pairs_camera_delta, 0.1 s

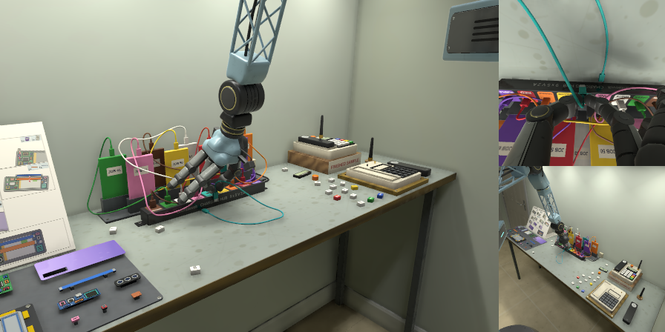R -91 54 1009, -26 78 57, -78 18 -60, 1, tips 0 -11 176, 30 124 157, 0 13 179, -30 123 159. Base. Camera 1231, 0 -96 -29

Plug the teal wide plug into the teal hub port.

position x=+0 y=-1 z=-1 rotation rx=+7.5 ry=-1.9 rz=+5.5 grip=-1 thumb thumb_x=+0 thumb_y=+6 thumb_z=-2 index index_x=+0 index_y=+0 index_z=+0 middle middle_x=+0 middle_y=-8 middle_z=-3 ring ring_x=+0 ring_y=+3 ring_z=-3 | base forward=+0 left=+0 turn_left=+0.0
